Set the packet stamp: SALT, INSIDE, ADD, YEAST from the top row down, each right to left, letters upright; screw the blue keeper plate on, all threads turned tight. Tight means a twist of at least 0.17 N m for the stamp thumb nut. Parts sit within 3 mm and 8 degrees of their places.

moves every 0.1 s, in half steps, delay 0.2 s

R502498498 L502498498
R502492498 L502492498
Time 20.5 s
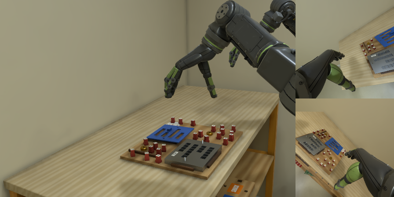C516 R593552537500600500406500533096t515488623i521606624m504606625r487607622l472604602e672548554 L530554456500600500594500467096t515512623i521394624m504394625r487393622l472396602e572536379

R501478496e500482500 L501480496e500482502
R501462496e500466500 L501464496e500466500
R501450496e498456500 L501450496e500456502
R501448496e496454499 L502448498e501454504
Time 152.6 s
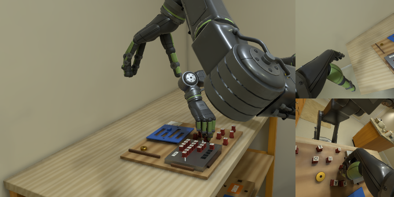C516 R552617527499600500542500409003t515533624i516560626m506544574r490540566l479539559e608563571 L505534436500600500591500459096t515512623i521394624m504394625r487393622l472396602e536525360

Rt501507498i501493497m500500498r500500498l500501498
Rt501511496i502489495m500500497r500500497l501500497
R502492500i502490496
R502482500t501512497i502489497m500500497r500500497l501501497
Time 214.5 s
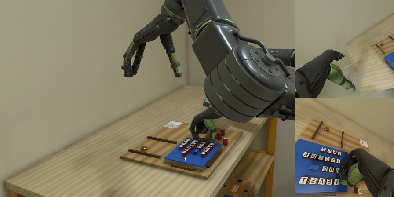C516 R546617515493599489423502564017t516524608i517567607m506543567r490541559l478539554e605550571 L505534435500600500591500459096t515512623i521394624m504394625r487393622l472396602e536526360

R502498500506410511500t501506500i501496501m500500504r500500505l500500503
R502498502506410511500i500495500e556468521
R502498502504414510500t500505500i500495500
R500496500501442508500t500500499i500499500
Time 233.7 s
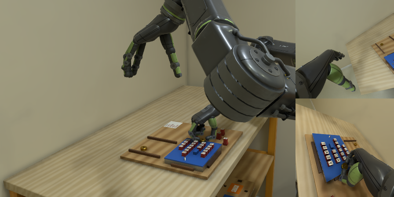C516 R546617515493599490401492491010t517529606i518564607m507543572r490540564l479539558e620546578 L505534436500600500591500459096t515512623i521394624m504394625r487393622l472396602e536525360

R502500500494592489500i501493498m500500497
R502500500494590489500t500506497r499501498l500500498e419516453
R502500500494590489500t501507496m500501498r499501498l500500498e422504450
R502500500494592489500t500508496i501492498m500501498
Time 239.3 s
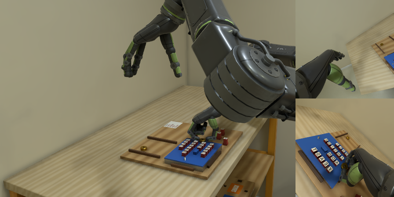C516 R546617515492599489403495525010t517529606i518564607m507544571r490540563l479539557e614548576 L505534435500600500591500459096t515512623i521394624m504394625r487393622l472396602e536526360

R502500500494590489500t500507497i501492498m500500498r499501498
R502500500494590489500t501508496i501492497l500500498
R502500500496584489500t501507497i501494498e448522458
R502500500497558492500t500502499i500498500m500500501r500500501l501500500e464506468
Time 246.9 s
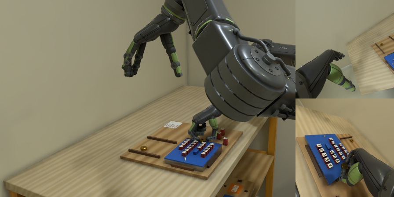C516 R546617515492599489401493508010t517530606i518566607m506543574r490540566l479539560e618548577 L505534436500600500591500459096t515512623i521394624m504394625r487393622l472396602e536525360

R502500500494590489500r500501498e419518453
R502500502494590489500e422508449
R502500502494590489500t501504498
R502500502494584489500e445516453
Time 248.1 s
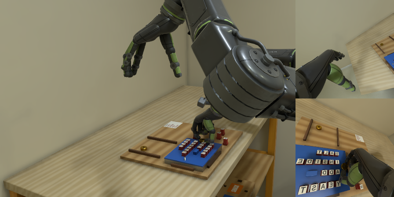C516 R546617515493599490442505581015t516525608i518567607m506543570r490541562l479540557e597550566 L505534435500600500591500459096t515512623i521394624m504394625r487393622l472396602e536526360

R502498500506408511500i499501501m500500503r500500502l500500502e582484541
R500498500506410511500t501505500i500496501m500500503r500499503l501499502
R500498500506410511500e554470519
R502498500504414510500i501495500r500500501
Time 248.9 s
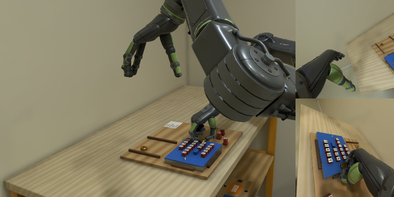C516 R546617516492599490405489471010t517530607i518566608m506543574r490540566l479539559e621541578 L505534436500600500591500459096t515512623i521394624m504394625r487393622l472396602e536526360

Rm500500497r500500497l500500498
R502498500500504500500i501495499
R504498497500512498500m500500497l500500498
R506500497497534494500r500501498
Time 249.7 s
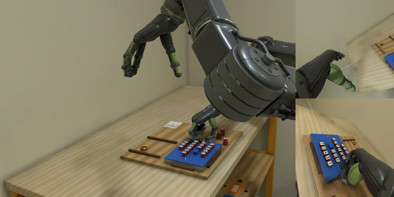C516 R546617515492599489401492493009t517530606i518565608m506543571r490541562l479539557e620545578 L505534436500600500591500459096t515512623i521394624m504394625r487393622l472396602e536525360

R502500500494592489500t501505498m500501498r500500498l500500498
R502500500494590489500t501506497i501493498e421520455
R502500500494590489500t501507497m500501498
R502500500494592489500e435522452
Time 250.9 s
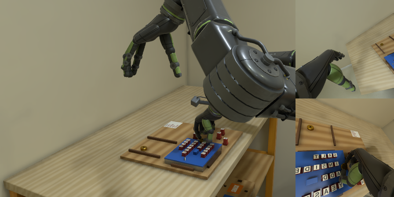C516 R546617515493599489457507590014t517526607i518566607m506544568r490541560l478540555e594553564 L504534435500600500591500459096t515512623i521394624m504394625r487393622l472396602e536525360

R502496500506410511500t500500499m500499505l501499503
R502498500506410511500t500501499r500500502l501499503e576482538
R500498502506412511500t500506499i500496500m500500503r500499504l500500503
R500498502506410511500t500505500e554466519
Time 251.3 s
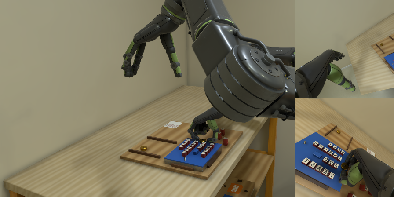C516 R546617515493599490409498542016t517525607i517568607m506544571r490541562l479539556e610550574 L505534435500600500591500459096t515512623i521394624m504394625r487393622l472396602e536526360

R502498502504414511500i500495500
R502496502501442508500t500502500i500501500
R502498498
R503500495497528496500t500502500
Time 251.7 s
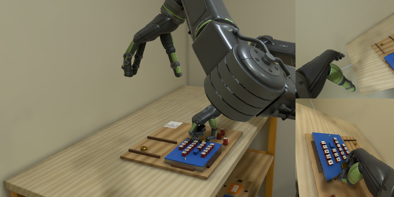C516 R546617516492599490405489471010t517529606i517566608m506543574r490540566l478539559e622541578 L505534436500600500591500459096t515512623i521394624m504394625r487393622l472396602e536525360

R502500498494570491500t500499500i500499500e483546497
R500498502492590489500t501502499i501495499m500500499r500500499l501500499
R500498502494594491500m500500498r500501498l501500498e439528478
R500498500494592491500m500500497
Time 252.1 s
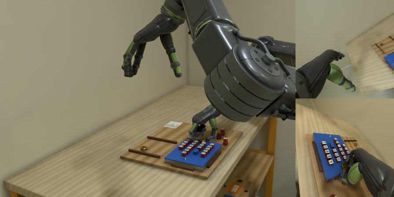C516 R547617515493599489401492490010t517531606i517567608m506544574r490540566l478539559e621545578 L505534436500600500591500459096t515512623i521394624m504394625r487393622l472396602e536526360

R502500500494590489500t501503499m500500497r500501498l500500498
R502500500494590489500t501504498r499500498e421516457
R502500500494592489500
R500500500494592489500
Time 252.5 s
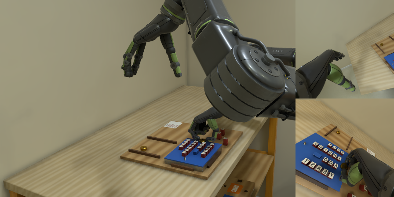C516 R547617515493599489422501563010t517529607i518564607m506544571r491541563l479539557e602552569 L505534436500600500591500459096t515512623i521394624m504394625r487393622l472396602e536526360

R500500500494586489500t501503499i500499500e445522455
R500498502497558492500t501501499
Rt500499500i500501500e483488487
R500500502502474502500t500496500i500504500e506468509
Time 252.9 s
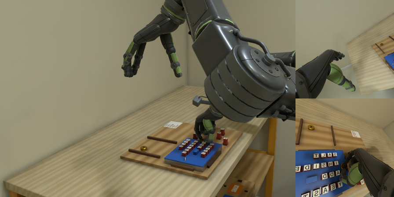C516 R547617515493599489475509596010t516529607i518564607m506543570r490540562l479539557e591556561 L505534435500600500591500459096t515512623i521394624m504394625r487393622l472396602e536526360

R500500502505432507500
R503500504506414509500
R502498502506410511500m500500501r500500501l500500501
R502498500506410511500i499500501m500500502r500500502l500500502
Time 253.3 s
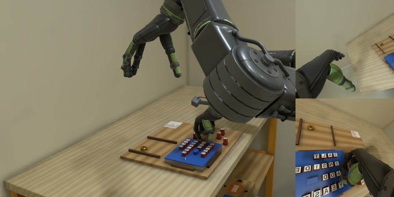C516 R546617515493599490457506590014t516526607i518567607m506543570r490540562l479539557e594552563 L504534435500600500591500459096t515512623i521394624m504394625r487393622l472396602e536526360

R502496500506410511500i499500501m500500503
R502496502506408511500m500500503r500500502e582480539
R502498502506410511500t501505500i500495500r500500502l501500502
R500498500506410511500e552468517
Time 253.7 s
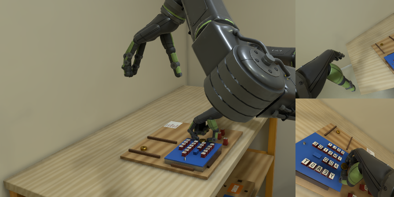C516 R546617515493599490406497534016t516525607i517568608m506543573r490540564l478539558e614548575 L505534436500600500591500459096t515512623i521394624m504394625r487393622l472396602e536526360

R500498500504416510500i500499500
R502498500501442508500t500503500i500501500
hold
R504500497497528496500
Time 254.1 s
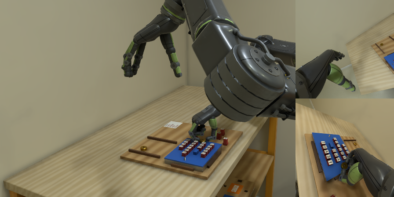C516 R546617515492599490403490477010t517529607i517566608m506543574r490540566l479539560e621542578 L505534436500600500591500459096t515512623i521394624m504394625r487393622l472396602e536526360

R502500500494570491500t500499499i500496499l500500499e483542497
R500500502494588489500t501501498i501495498m500500498r500500498l500500498
R498498502494592489500m500500497r500500497
R502500502494592489500i501495499l500500498e425524466
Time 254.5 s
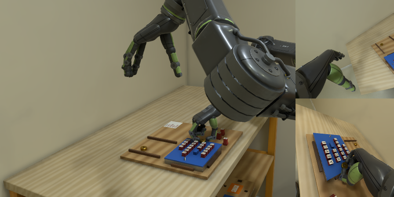C516 R547617515492599489400492499009t517530606i517567608m506543574r490540566l479539560e618547577 L505534436500600500591500459096t515512623i521394624m504394625r487393622l472396602e536525360

R502498500494592491500t500503499m500500498r500500498l500501498
R502498500494592491500i500497500e421520457
R502500502494590489500m500500499
R502500502494590489500t502504498i500497499m500500499r500501499l501500499e435518450
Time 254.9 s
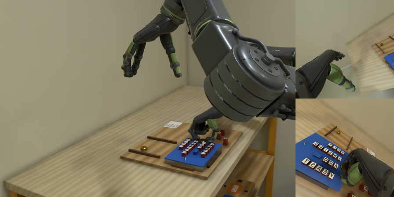C516 R546617515493599489417500556010t517529606i518564607m506543571r490540563l478539557e606551572 L505534435500600500591500459096t515512623i521394624m504394625r487393622l472396602e536525360

R500500500494584489500t502505498
R500500500497554492500t503506498i501496499m500500499r500501498
hold
Rt504507497i501495498m500500498l500500499
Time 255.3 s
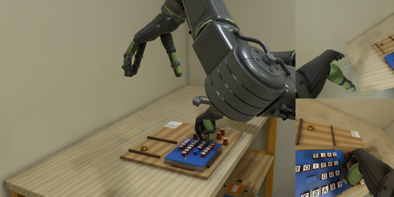C516 R547617515493599489470508595009t515529606i518564607m506543570r490541562l479540556e593555562 L505534435500600500591500459096t515512623i521394624m504394625r487393622l472396602e536525360

Rt503508497i501494498r500500498
R502498502500500500500
Rt503510496i501493498m500501498l500501498
hold
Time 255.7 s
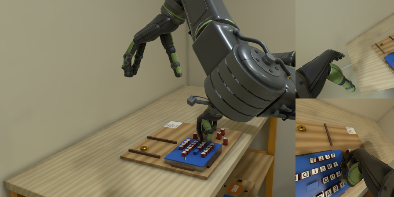C516 R547617515493599489478509597009t517529606i518564607m506543568r490541561l479540555e591556561 L505534435500600500591500459096t515512623i521394624m504394625r487393622l472396602e536525360

Rt503511495i501491497m500501498r500501498
R502498502t502512494i501491496
hold
Rt503514493i502490495m500500498r500501499l500500499
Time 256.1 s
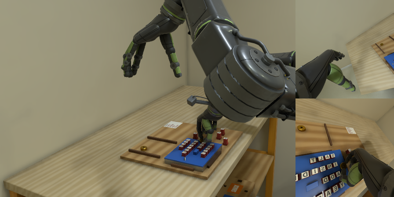C516 R547617515493599490478509597010t517529607i518564608m506545566r490542558l478541553e591556561 L505534435500600500591500459096t515512623i521394624m504394625r487393622l472396602e536525360

hold
Ri502489495r500501499l500500499
R500500500500504500500t501507497i501495498
R498500500498510498500t499500500i499500500m500500501r500499500l500500501e493492495
R496502503500486502500t500497500i500502500r500499501e501472504
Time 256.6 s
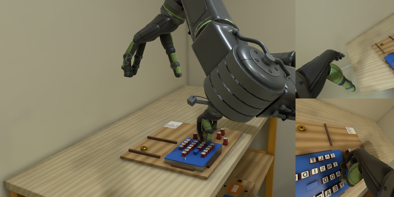C516 R547617515493599490479509597010t517529607i518563608m506545564r490543557l478541552e591556561 L505534435500600500591500459096t515512623i521394624m504394625r487393622l472396602e536525360

R496502503503444508500t500495500i499505500
R500500502506418509500
R502498502506410511500
R504498501506410511500m500499504r500500502l501499502
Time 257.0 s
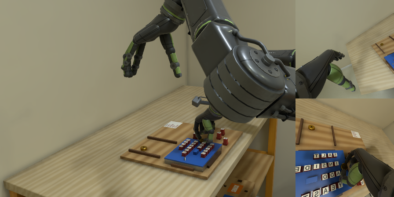C516 R546617515493599489455507589015t517526607i517567608m506545565r490542558l478541553e593552563 L504534435500600500591500459096t515512623i521394624m504394625r487393622l472396602e536526360

R504498501506410511500t500501500m500500506l501498503
R502498500506410511500m500499507r500497504l500499502e578482539
R502498500506410511500i500499500m500500506r500499506l501499505
R500496500504426510500t501505499i501495500r500499506
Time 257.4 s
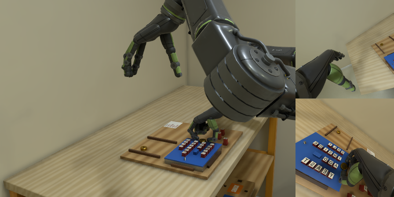C516 R547617515493599490406497533016t517525607i517568608m506544570r490541560l478539555e612548575 L505534436500600500591500459096t515512623i521394624m504394625r487393622l472396602e536525360

R500496502501450508500
R500498500501466506500i501495500m500500501l500500501e517484505
R502500500503470504500t500502500i499501500
R504500499502470502500t500498500i500499499
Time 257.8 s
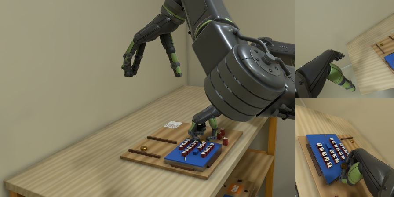C516 R546617515492599489401490490010t517529606i518565608m506544574r490540566l479539560e620544578 L505534436500600500591500459096t515512623i521394624m504394625r487393622l472396602e536526360

R504500499502470502500t500501499i501495498m500500499r500500499l500500499
R504498499501476504500m500500497r500500497l500501498
R504498499500482502500
R504500497500508498500m500500497r500500497l501501498e503518504
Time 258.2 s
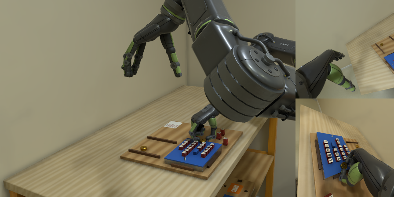C516 R546617515492599489406489469009t517530606i518565608m506544573r490540565l478539559e621540578 L505534436500600500591500459096t515512623i521394624m504394625r487393622l472396602e536526360

R504500497498518498500t500502499i501494498m500500498l501500498
Rt501504499i501493498m500500497r500501498
Rt501505498r500501498l500500498
R502498500500500500500i501492497m500500498
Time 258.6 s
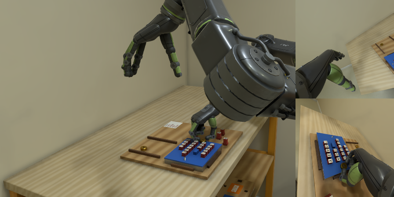C516 R546617515492599489404489473009t517530606i518565608m506544570r490540562l479540557e622542578 L505534436500600500591500459096t515512623i521394624m504394625r487393622l472396602e536525360

Rt501506498m500500498r500501498l500501498
Ri501491496
Rt502507497i502490496m500500498r499500498
hold
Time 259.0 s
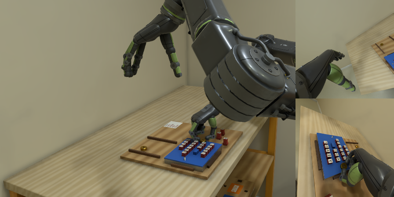C516 R546617515492599489404489473009t517530606i518564608m506544567r490542560l479540554e622542578 L505534436500600500591500459096t515512623i521394624m504394625r487393622l472396602e536525360

Ri502491496r500500499l500500499
Rt500503499i500496498
Rt499499500i499501500m500500501r501500501l500500501
Rt499497501i499503500r500500501l500500501
Rt499495500i499505500
Rt500494501i499507500m500500503r500500502l500500502
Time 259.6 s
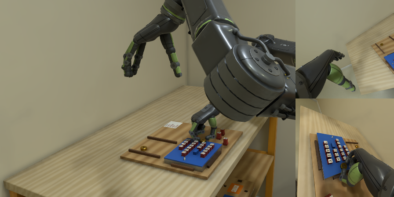C516 R546617515492599489404489473010t517529606i518565608m506544566r491542559l478541554e622542578 L505534436500600500591500459096t515512623i521394624m504394625r487393622l472396602e536525360

Rt500496500i499505500m500500505r500500503l501498503
Ri500503500m500500506l501499504
Rl501499503
R502488500m500500503r499500502l500500502
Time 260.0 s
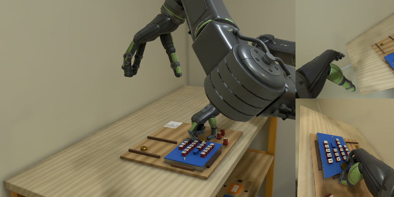C516 R546617515492599489404489473019t516523607i517571608m506544570r490541562l479540556e622543578 L505534436500600500591500459096t515512623i521394624m504394625r487393622l472396602e536525360

R502476500i500501500
R502480498502506500500i500500499r500500502l500500501
R502490498504514497500i500499500
R502496498507530493500i500499500r500499501
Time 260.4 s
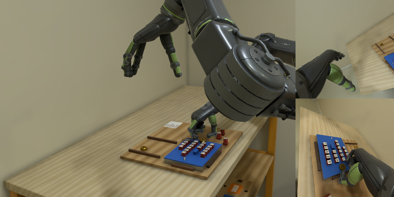C516 R546614515492599489404489474020t517523607i517572608m506544574r490541564l479539559e623541578 L505534436500600500591500459096t515512623i521394624m504394625r487393622l472396602e536525360

R499496496512548490500r500499501
R499498494512552490500e435498475
R499498496510546490500
R502498498507530493500
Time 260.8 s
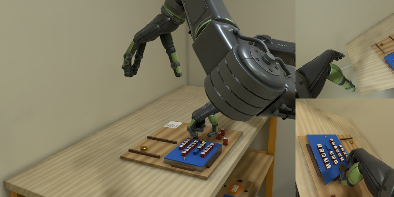C516 R546613515497600498400497505019t517523607i517571608m506544574r490540566l479539559e613542575 L505534436500600500591500459096t515512623i521394624m504394625r487393622l472396602e536525360

hold
hold
R502498502500500500500
hold
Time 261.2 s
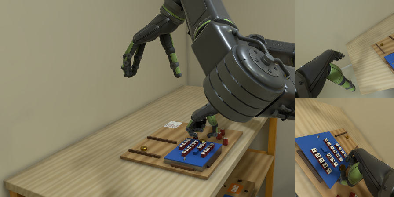C516 R546613515500600501402500518019t517523607i517571608m506544574r490540566l479539559e608541573 L504534435500600500591500459096t515512623i521394624m504394625r487393622l472396602e536525360

R502498500
hold
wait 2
R502506500494500503500t500501499i500499499
R504512499491500506500t500504499i500496499m500500498r500500499l500500499
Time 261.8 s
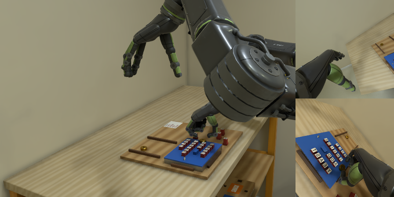C516 R546613515500600501402500518019t517523607i517571608m506544574r490540566l479539559e608541573 L505534435500600500591500459096t515512623i521394624m504394625r487393622l472396602e536525360

R504512501489500508500t500501500i500499500m499500500r500500501l501500500
R502510502489500508500t500503499i500497499m500500499r500500499l500500499
R502506502t501499501i500501501m500500501r500500501l500500501
hold
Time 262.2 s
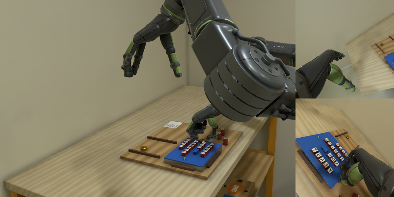C516 R546616515496600496402497519016t517525606i517568607m506544573r490540565l479539559e611545574 L505534436500600500591500459096t515512623i521394624m504394625r487393622l472396602e536525360

R502498500498500500500t500498501
Ri500501500
hold
Rt500501500i500499500
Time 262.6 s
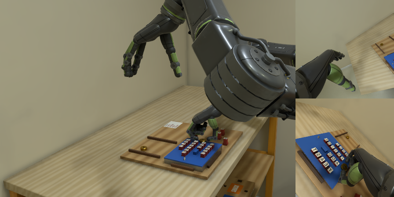C516 R546617515494600492402496519017t517525607i517569608m506544574r490540566l478539560e613546575 L505534436500600500591500459096t515512623i521394624m504394625r487393622l472396602e536525360

R502502500498504502500i500499500
R502504498495502505500
R502502498497474507500
R502498500503442508500t500505500i500495500e537478514
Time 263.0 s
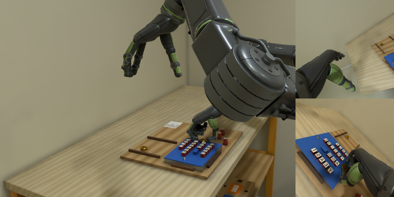C516 R546617514493599490402495520016t517525607i517569608m506544574r490540566l478539560e614547575 L505534436500600500591500459096t515512623i521394624m504394625r487393622l472396602e536525360

R502498502505430507500
R504498499503436508500i501495500
R503500495503456506500t500498499i501495500
Rt500501498i500497499r500500499l500500499
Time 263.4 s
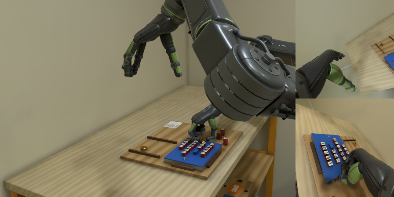C516 R546617515492599490403490479011t517528607i518564607m506544574r490540566l478539560e619543577 L505534436500600500591500459096t515512623i521394624m504394625r487393622l472396602e536525360

R501502496497526494500t500503498i501497498m500500498r500500497l501500498
R504502497494566491500t501506498i501496498m500500497l501500497e483540497
R504502499494584489500t501507498i501495498m500500497r500500497
R502500498494586491500i501493498m500500497r500500497l500500497
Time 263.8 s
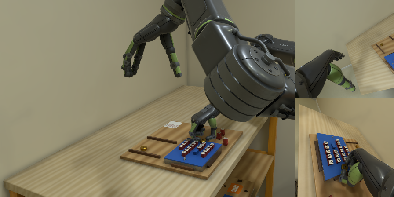C516 R546617515492599490402490482010t516528606i518564607m506544573r490540564l479539559e620542578 L505534436500600500591500459096t515512623i521394624m504394625r487393622l472396602e536525360

R502500498494586491500t502506497i501492497m500500497e432524471
R502500498492586491500t503507497i501491497m500500497r500501497l500501498
R502500500494588489500
R504500499494584489500t503506497i501493497m500500498e429518453
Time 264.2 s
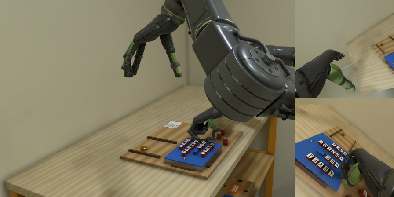C516 R546617515493599490410498543010t515529607i518564607m506544569r490540561l479539555e610549574 L505534436500600500591500459096t515512623i521394624m504394625r487393622l472396602e536526360

R504502499497558492500t501502499i500497499m500500501r500499501l500499500
R506502501499526496500t499499500i500501500r500499501l500499501
R509502503502486502500t499496501i500503500
R509502503505456505500t499495501i500504500
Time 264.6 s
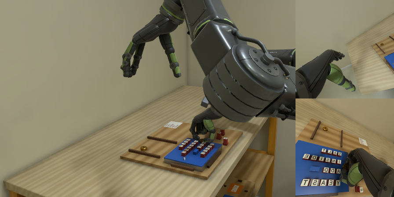C516 R545617514493599489441505580009t516529606i518564607m506544568r490541560l479540555e597552566 L504534435500600500591500459096t515512623i521394624m504394625r487393622l472396602e536525360

R505498503505458505500t499497500
R502498502503472504500
R502500500502478502500t501500499i499501500m500500503r500500502l500500502e514490508
R500500500504480501500m500500504
